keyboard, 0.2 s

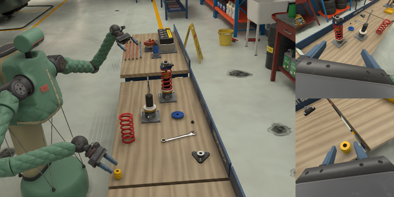R -250 1019 1250, 78 58 -23, -29 0 -96, 55. L -182 714 2302, 59 50 -63, -78 16 -60, 110. Base. Camera 1825, -3 45 89, 100 7 0

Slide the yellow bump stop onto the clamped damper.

R> d6 f9 s1
